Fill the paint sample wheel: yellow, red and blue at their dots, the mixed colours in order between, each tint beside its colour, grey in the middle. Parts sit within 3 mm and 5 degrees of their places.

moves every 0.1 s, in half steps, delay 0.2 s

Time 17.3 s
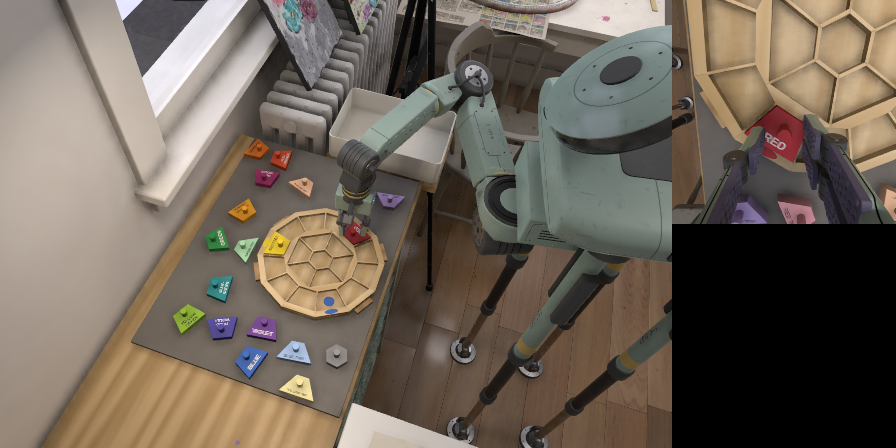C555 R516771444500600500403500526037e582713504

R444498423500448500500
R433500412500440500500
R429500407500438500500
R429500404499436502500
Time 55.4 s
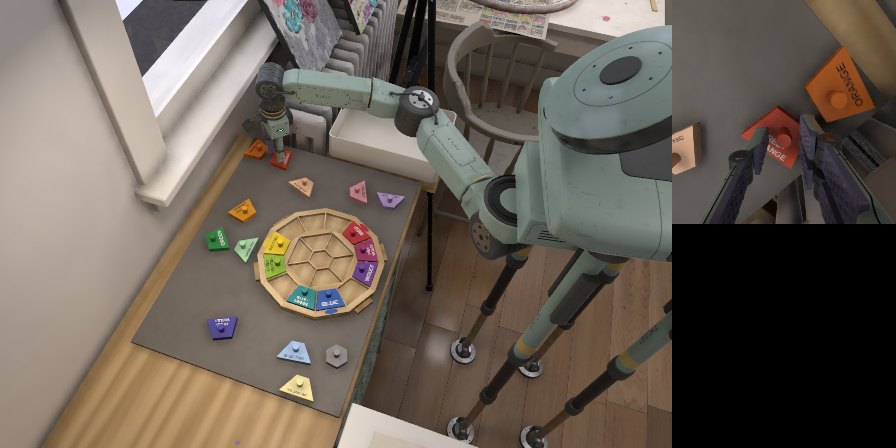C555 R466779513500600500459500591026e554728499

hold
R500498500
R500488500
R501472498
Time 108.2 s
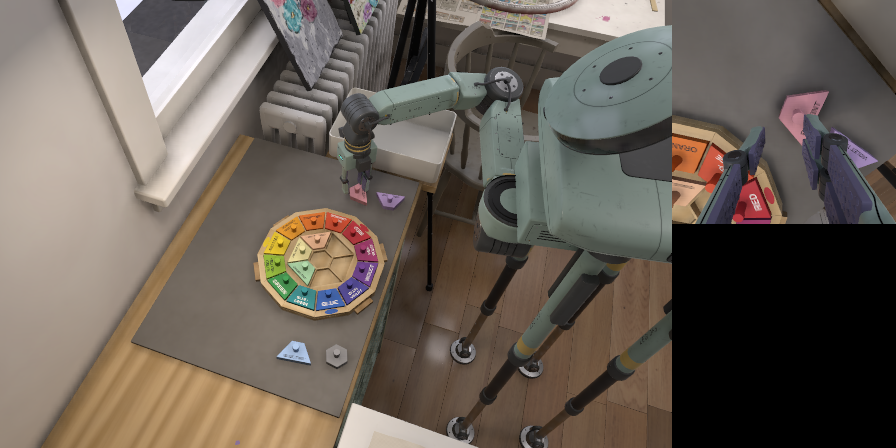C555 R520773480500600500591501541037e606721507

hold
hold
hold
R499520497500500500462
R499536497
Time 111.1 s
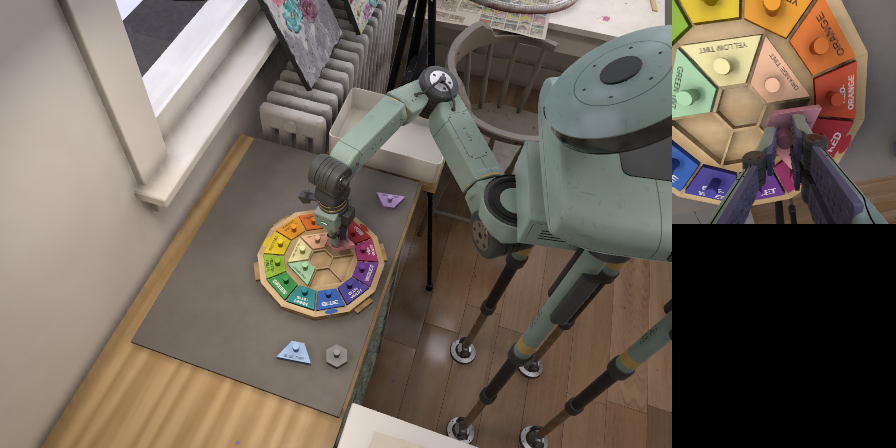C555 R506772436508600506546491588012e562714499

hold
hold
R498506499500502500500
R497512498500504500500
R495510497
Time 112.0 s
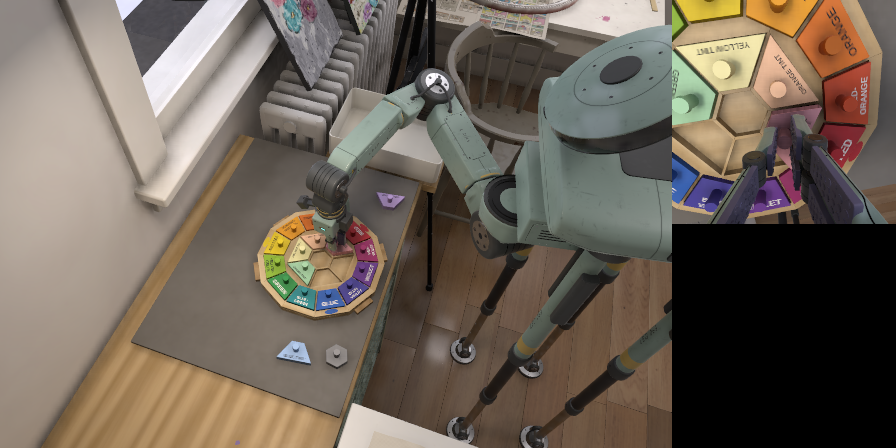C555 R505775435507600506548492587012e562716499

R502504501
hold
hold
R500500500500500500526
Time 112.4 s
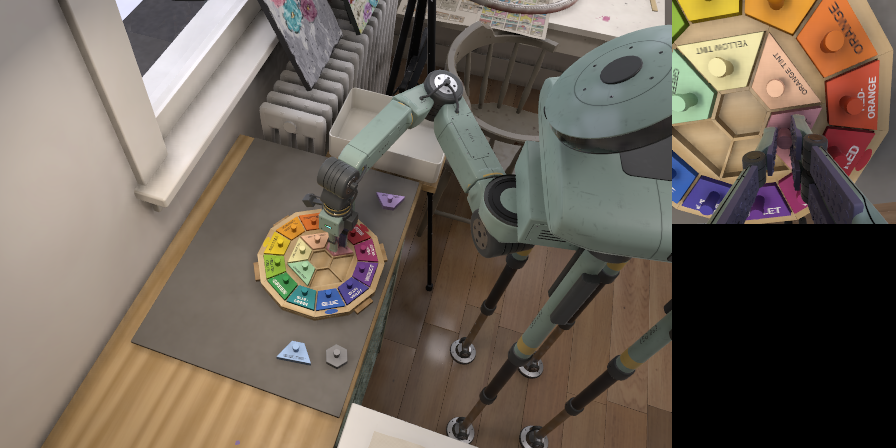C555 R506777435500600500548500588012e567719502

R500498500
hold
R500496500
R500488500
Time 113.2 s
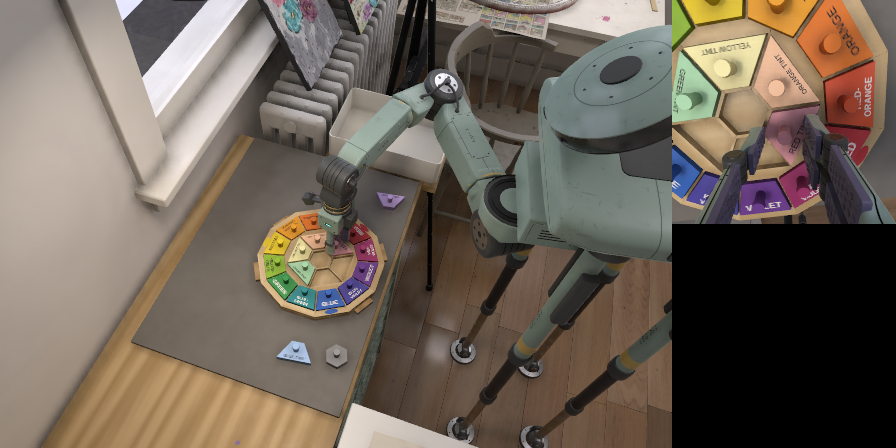C555 R506774435500600500548500588038e567717502

R553490559500462500500
R572496579500448500500
R582498590500438500500e634528521
R587500593501436498500e648514508
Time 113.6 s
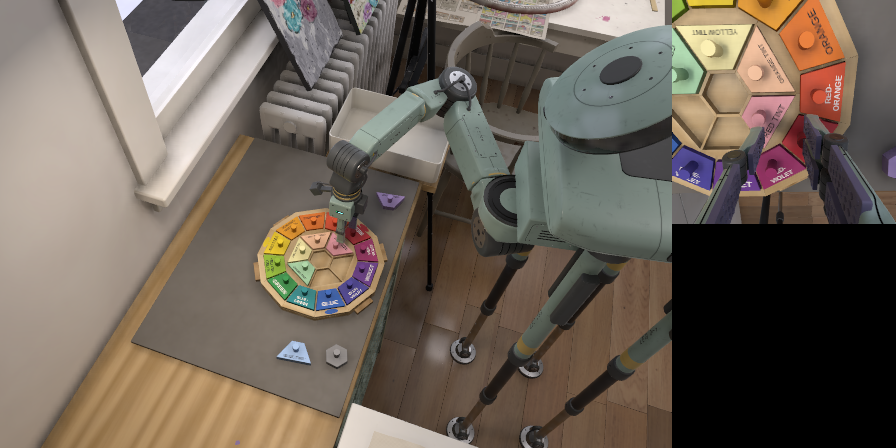C555 R515770445500600500528500596038e584721507

R589502594501438498500e647508491
R578512583501444498500e632502480
R564520568501452498500e609502476
R547524551501464498500e574512481
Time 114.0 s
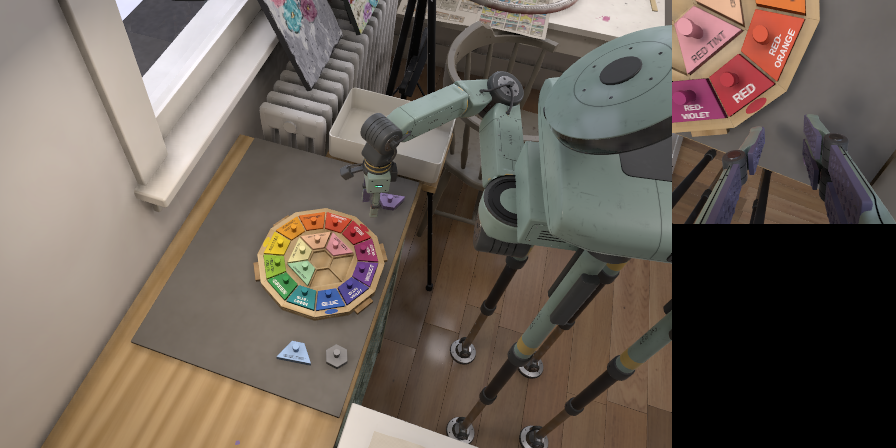C555 R533770465499600500482500598038e616724505

R529520533501478498500
R512512514501490498500
hold
R500500500
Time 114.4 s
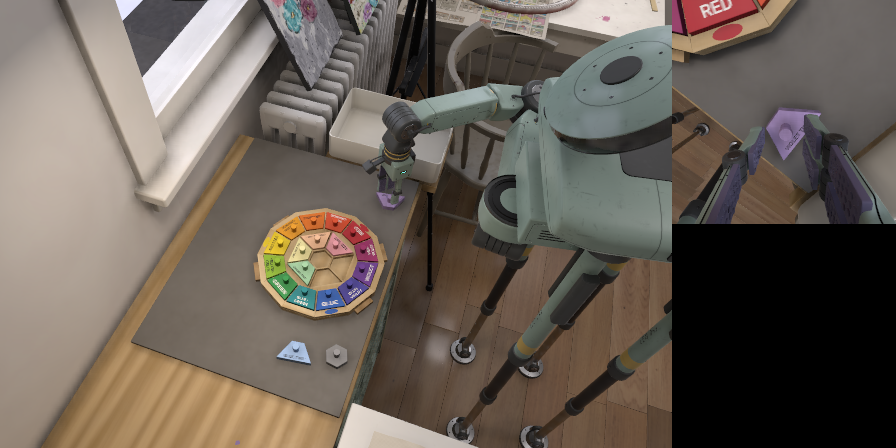C555 R542774474500600500460500592038e627727503

hold
R500502500500500500462
R500518500
R498534499
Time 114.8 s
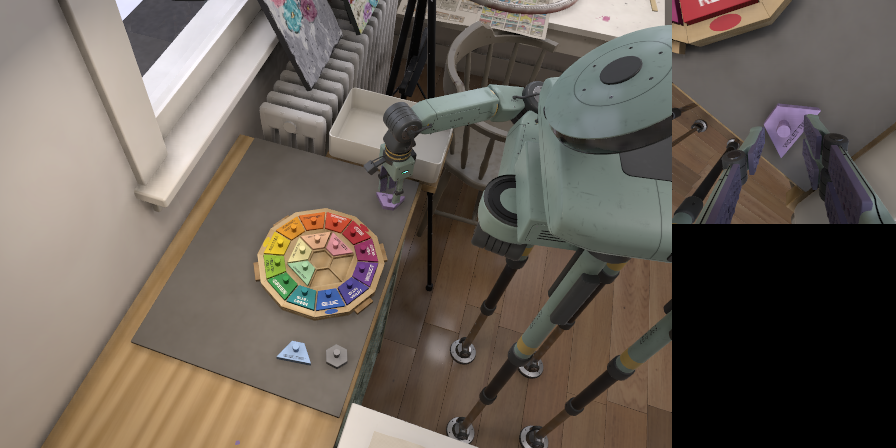C555 R542775474500600500459500591038e627727502

R498528499
R498512499
hold
R500502500
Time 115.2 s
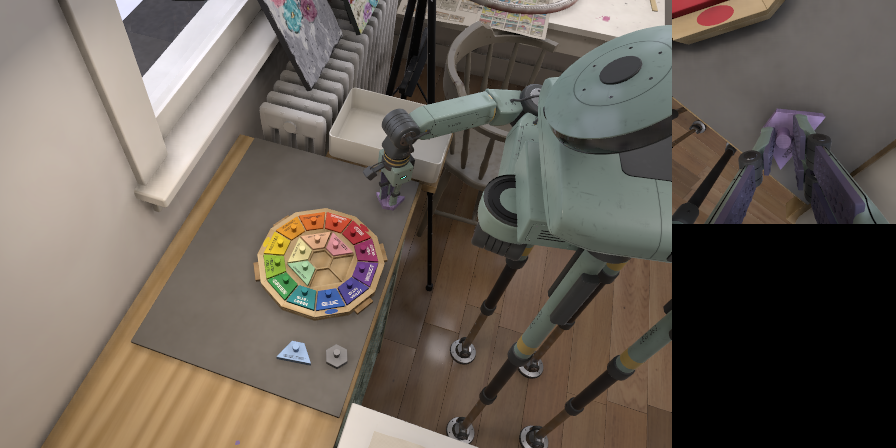C555 R542780474500600500459500591013e627730503

hold
R500500500
R500488500
R498472499
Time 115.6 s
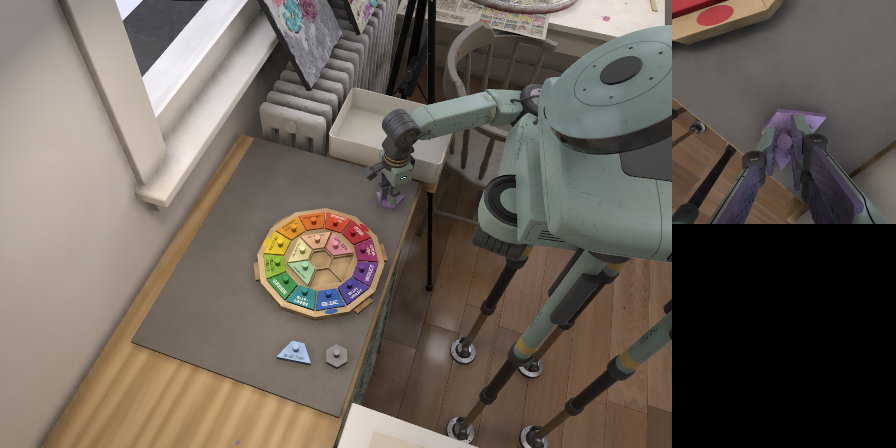C555 R542780474500600500459500591012e627730503

R495456492500508500500
R488446481500518500500
R472452460500538500500
R459466439500560500500
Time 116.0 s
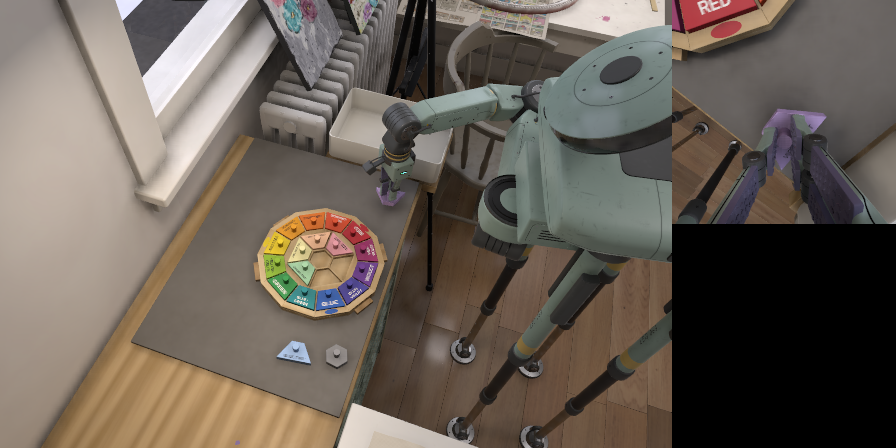C555 R541773473500600500463500593012e626726503

R447480420500578500500
R441492412498586499500e402424493
R437498407498590499500e382464500
R435500406500592500500e367494501
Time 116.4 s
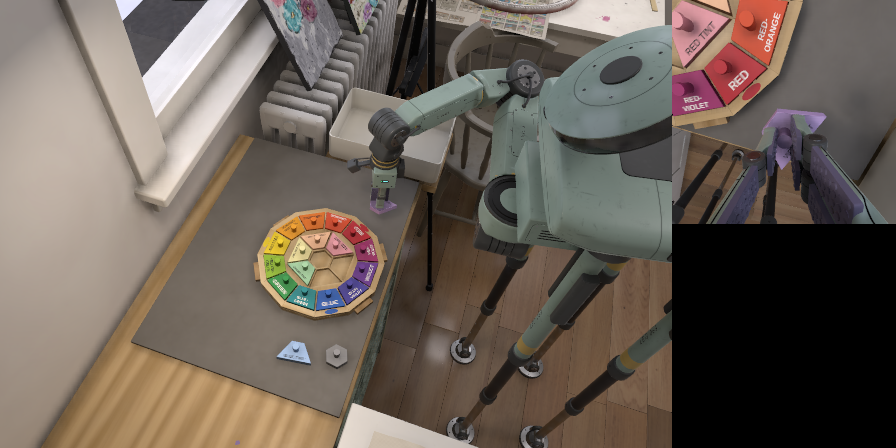C555 R532766459501600501510499600012e612711503

R436500404501594498500e358504493
R440500409500590496500e365506481
R445504416500582496500e378512475
R452508428499570495500e401514474
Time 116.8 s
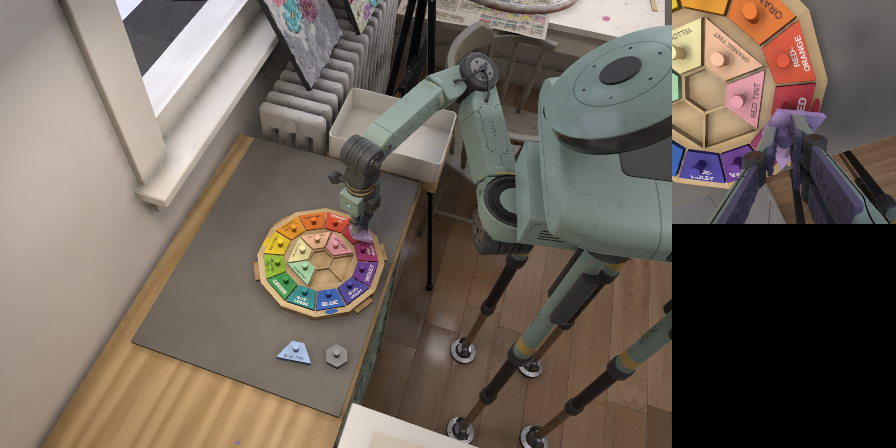C555 R516766436504600500576497564012e576706501

R467518450499550495500e435510480
R481530470499530495500e461506487
R490530485498516496500
R496524495
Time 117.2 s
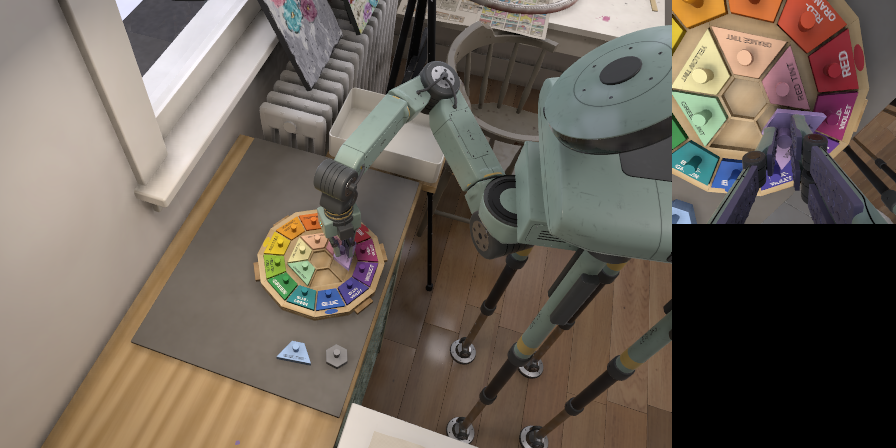C555 R508769425508600498594493532012e562708497

R498512499
hold
hold
hold
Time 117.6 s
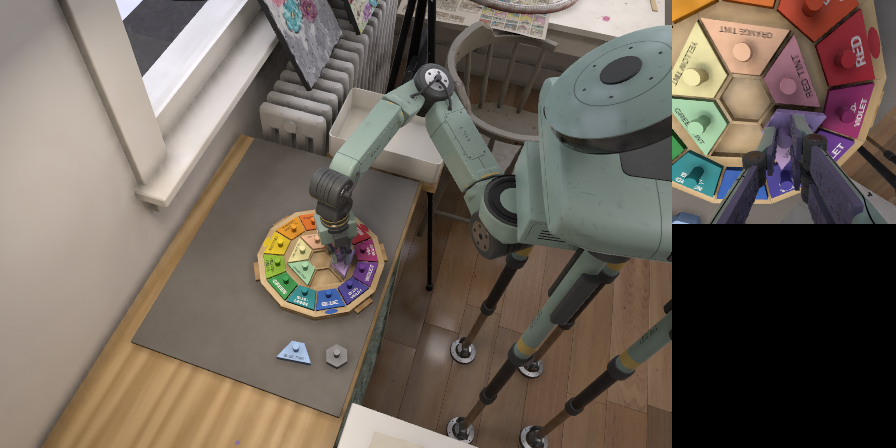C555 R508773423509600497596492528012e559709496

R499506502500502500500
R497512501
R495510501498502499500
R495506501499502502500
R500510500503500511500
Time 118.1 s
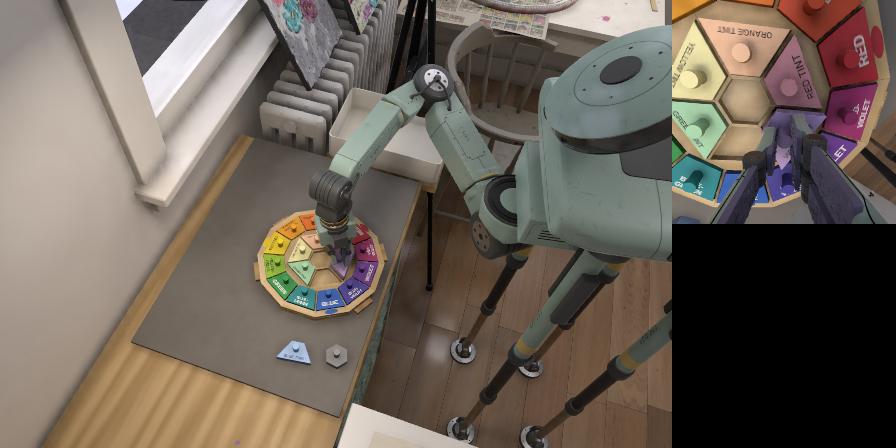C555 R507774424509600497596492527012e559710496

R505514499508500518500
R505510499
hold
hold
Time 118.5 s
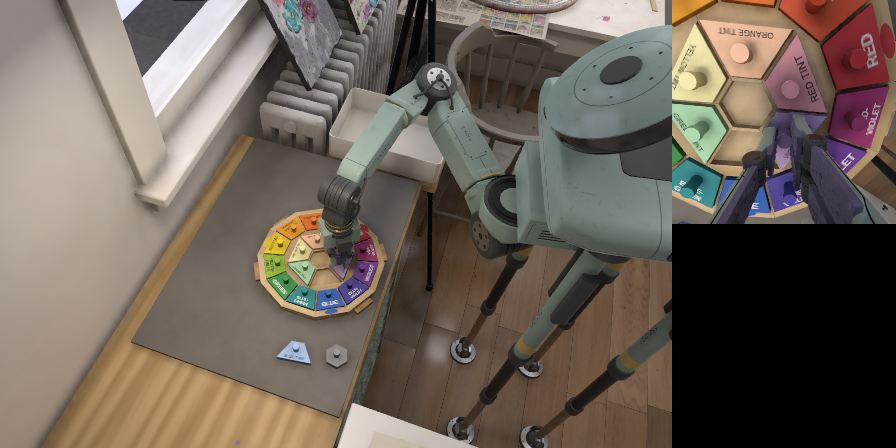C555 R507777424500600500597500526012e561709496

R500500500500500500526
hold
R500498500
R500496500
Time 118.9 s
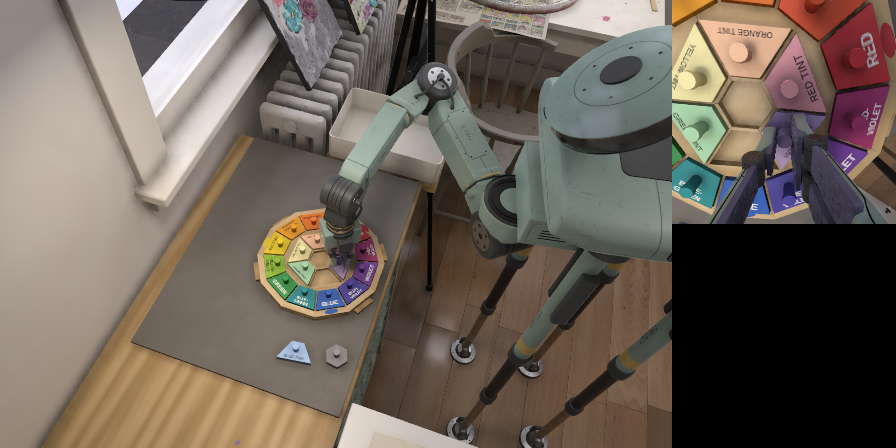C555 R508777423500600500597500526019e561709496

R500488500
R500478500
R497472494
R491472483500498500500e480512495
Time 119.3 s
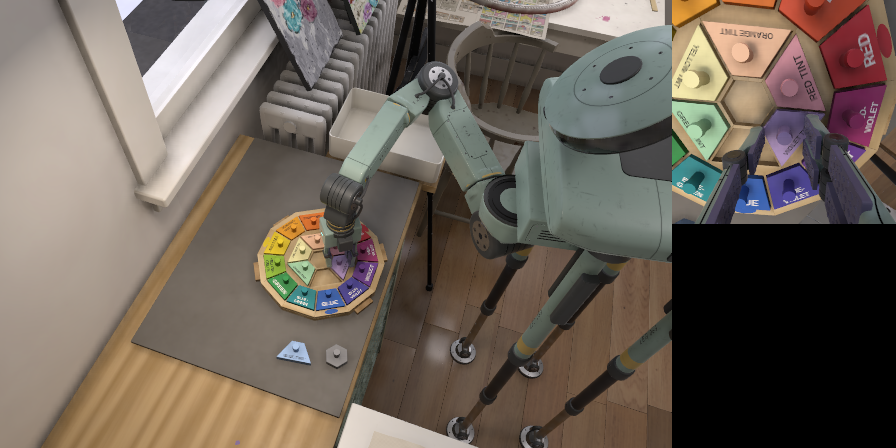C555 R508775423500600500597500526038e561708496

R482480459500496500500e448530486
R472492437500494500500e428514465
R463498413500492500500e416494446
R457500400500492500500e406490426
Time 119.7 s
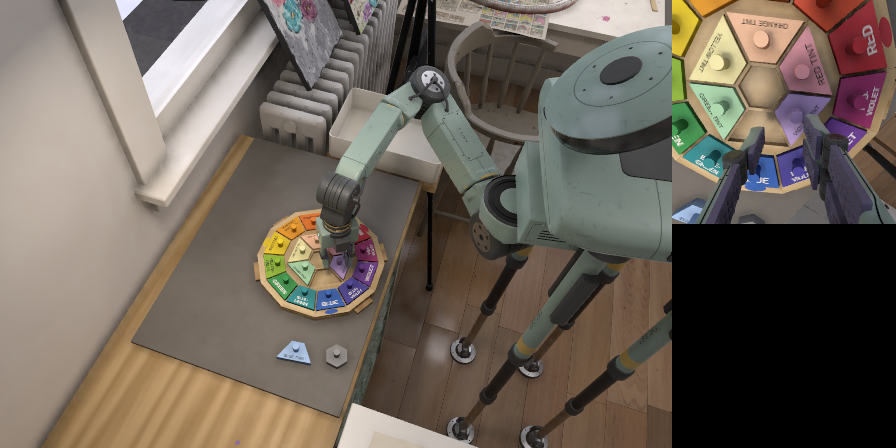C555 R504770416500600500596500529038e552710492

R456500397500492500500e411492419
R454502396499492502500e418494415
R454500394499492502500e425498411
R457502400499492502500e435502413
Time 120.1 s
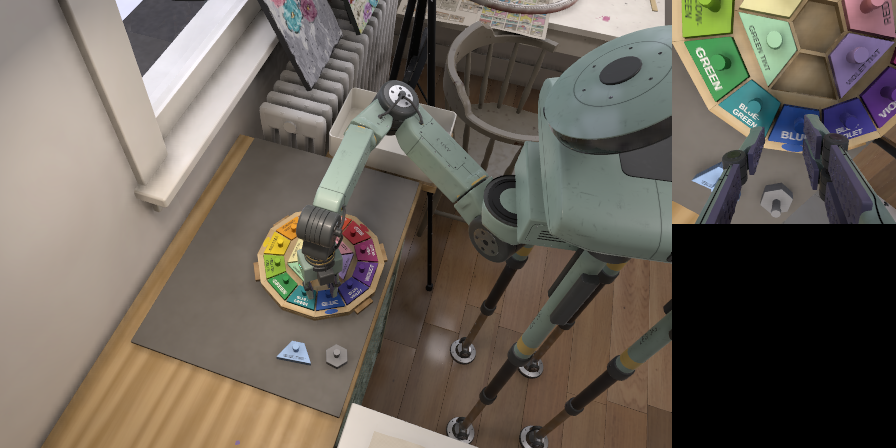C555 R494770393501600500594499535038e532708475

R459510408499492502500e444508418
R466520424499494502500e456512430
R476522446499496502500e470514452
R485520466
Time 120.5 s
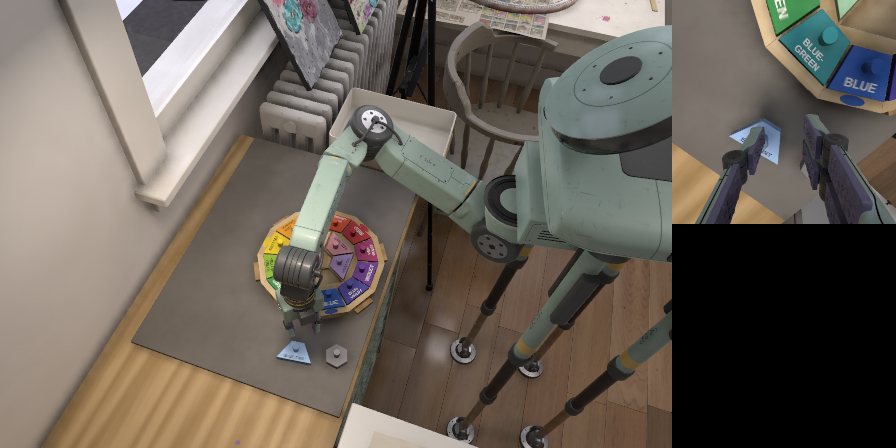C555 R485772374501600500592499540038e519709457

R493512484
hold
hold
hold
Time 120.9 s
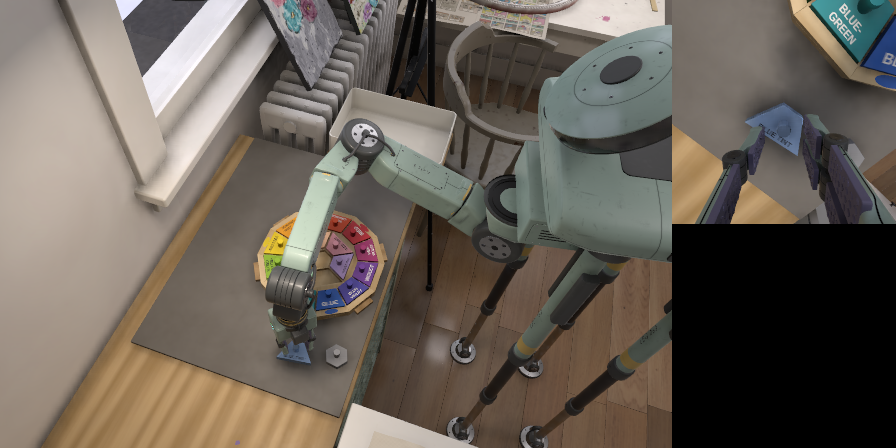C555 R483774369500600500591500541038e516711453

R499520502499500502461
R499536502
R499530502500500500500
R500512500
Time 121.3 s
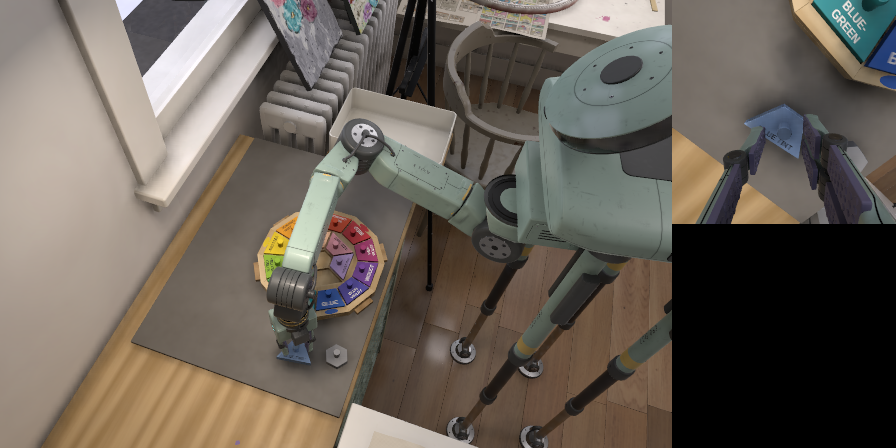C555 R483778369500600500591501540031e516713454

hold
hold
hold
R500498500
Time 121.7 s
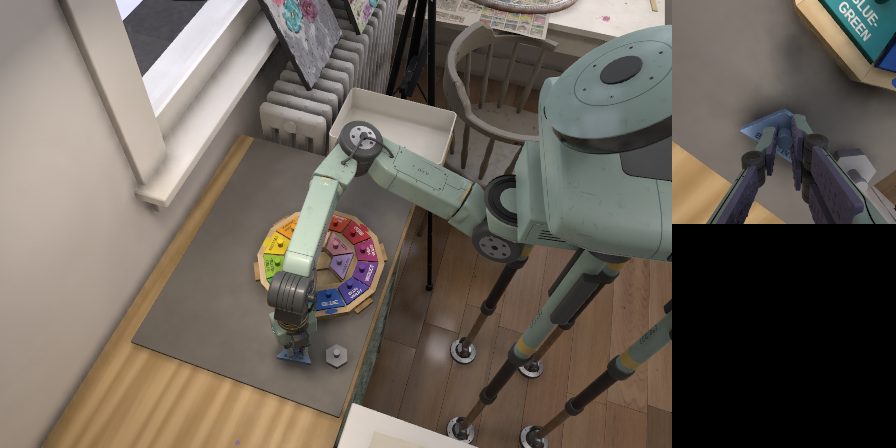C555 R483780369500600500591500541013e516713454

R500486500
R501472503
R504456509500498500500
R507446520500494500500
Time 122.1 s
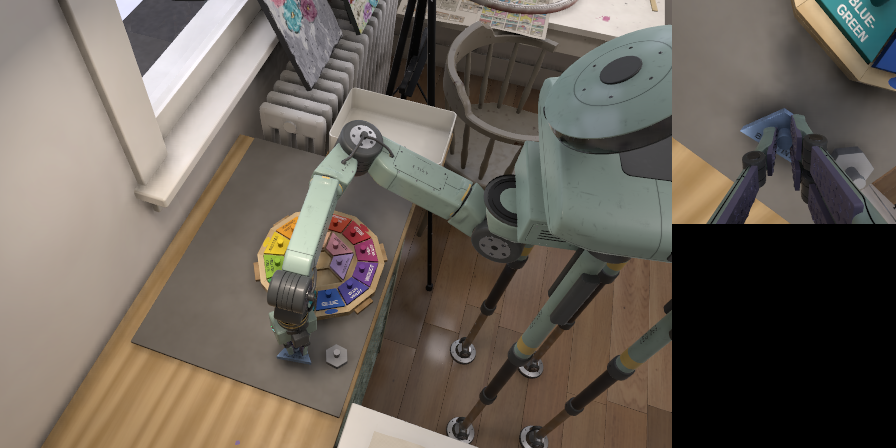C555 R483777370500600500591500541012e516712454

R515452546500490500500
R523464572501484498500
R528478593500478500500e549504582
R532492603498476499500
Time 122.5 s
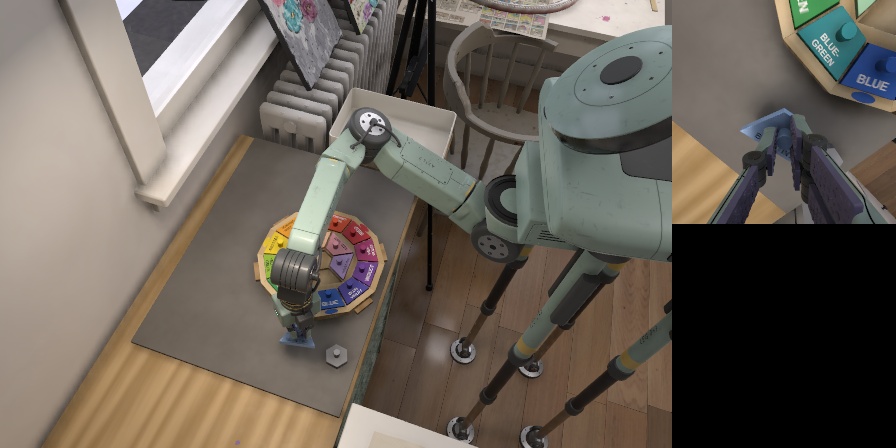C555 R486767379499600500588501548012e523707462

R534500608497476498500
R535500606495476497500
R531502597495476497500
R526506582494480499500
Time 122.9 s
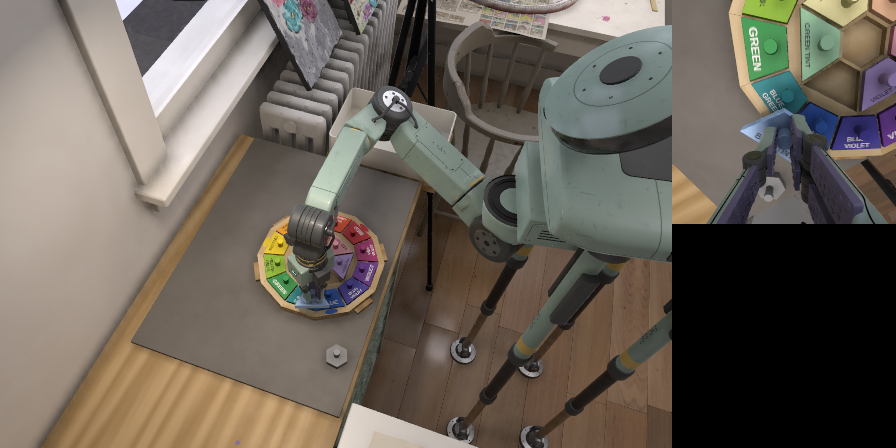C555 R494766402500600496578503562012e538712483

R518520557494486499500
R512530535495492497500e528540531
R504530516497496498500
R500524507
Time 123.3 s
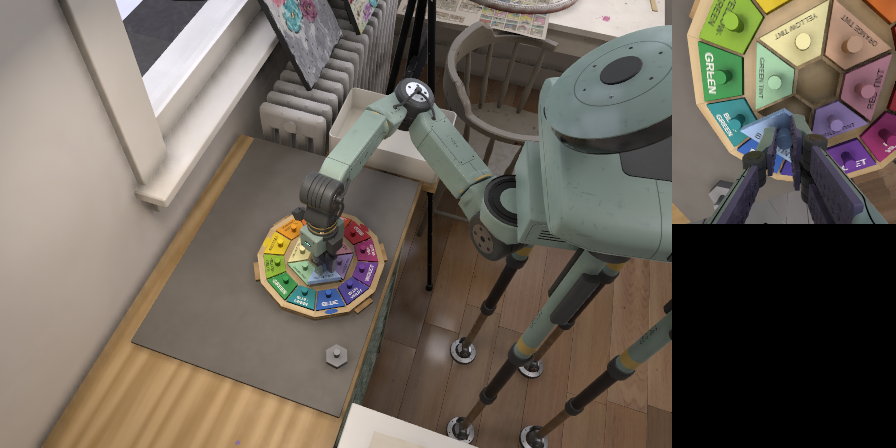C555 R498769415501600491570505571012e549719494

R502512501
hold
R500500500
hold
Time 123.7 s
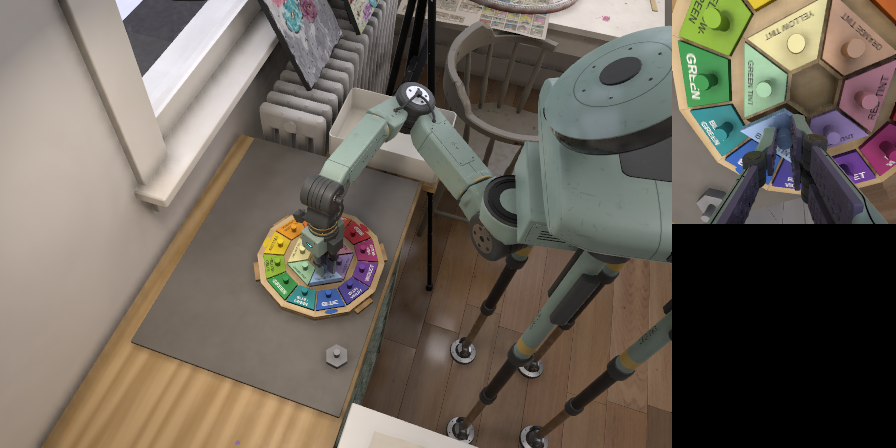C555 R498773416501600491570506571012e550722495

R500502500
R499508502
R498512503498502499500
R499510506
R500506504502502501500
R500510500511500502500
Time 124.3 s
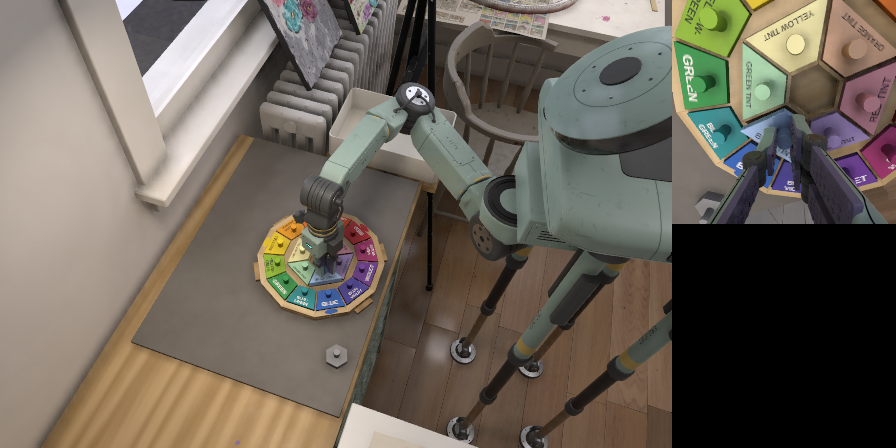C555 R498774416502599490571506570012e550723495

R500514496519500504500
R500510496514500504500
R501504498506500501500
R500500500
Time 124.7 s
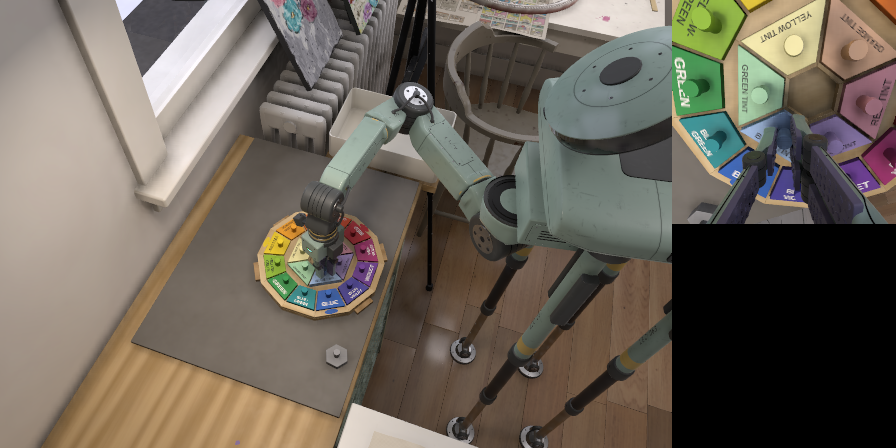C555 R498777416500600499571501571012e547719492

hold
R500500500500500500526
hold
R500498500
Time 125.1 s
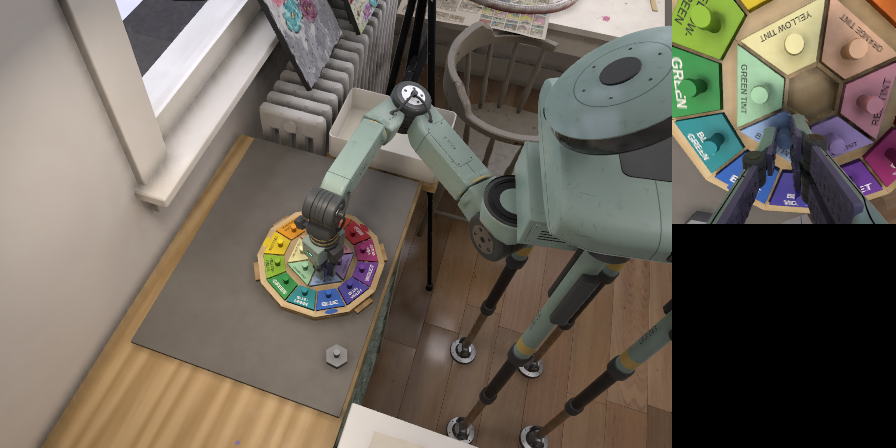C555 R498777416500600500571500571012e547719492

hold
R500496500
R500488500
R501478498
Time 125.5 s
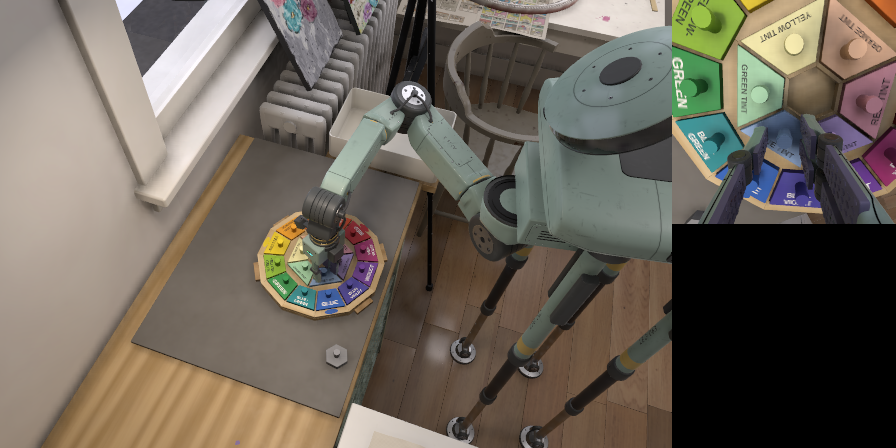C555 R498777416500600500571500571036e547719492

R501472491
R502472480
R508480456
R512490428500498500500
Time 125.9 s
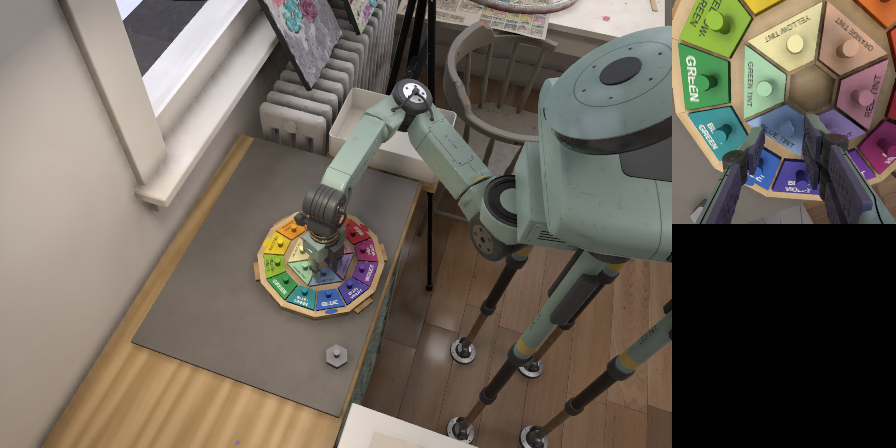C555 R498772415500600500571500571038e547717491

R516498402
R517500385500498500500e425488426
R518500378e425488414
R518502383498498499500
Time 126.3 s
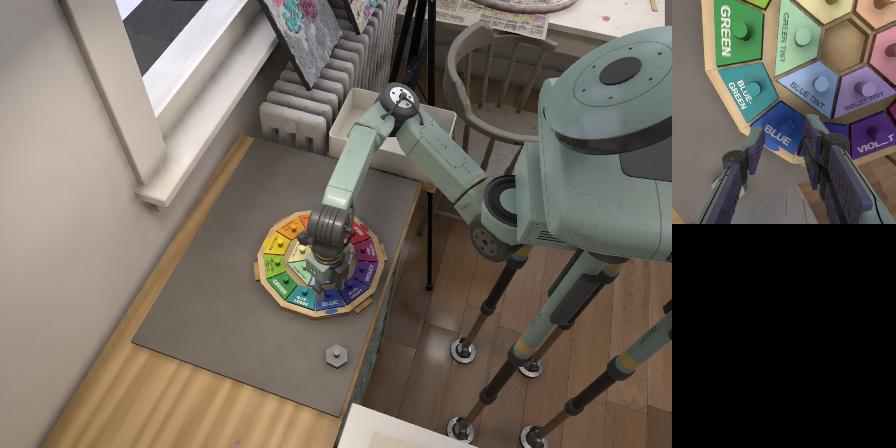C555 R501770397500600500570500571038e538712483

R517510396
R515518411
R510522436499498502500
R506520462
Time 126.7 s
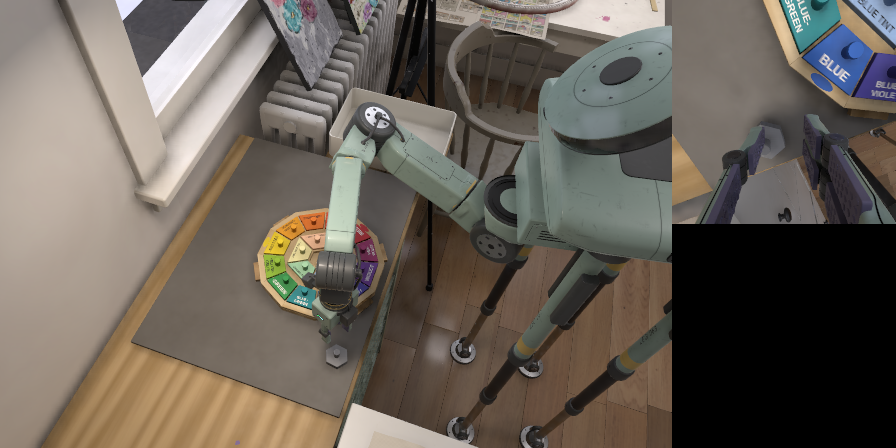C555 R504771373500600500569500572038e523710464

R502512485
R500504496
hold
hold
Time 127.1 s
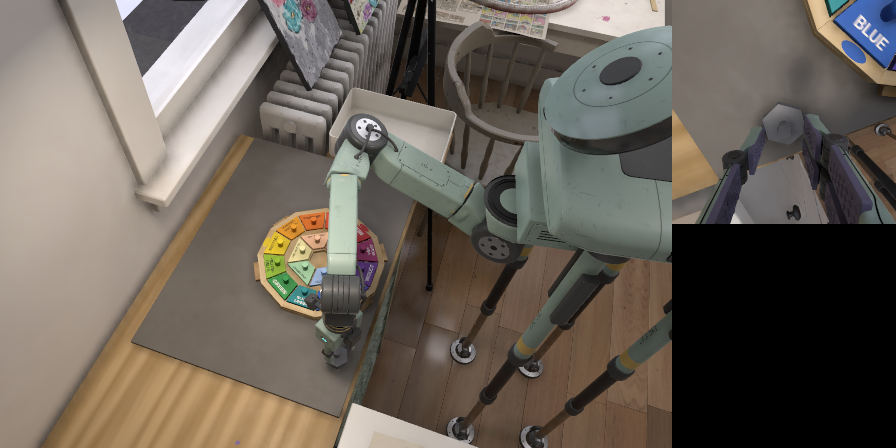C555 R506775366500600500569500573038e518710455

R499518502498500499462
R499534502
R499528502
R500512500
hold
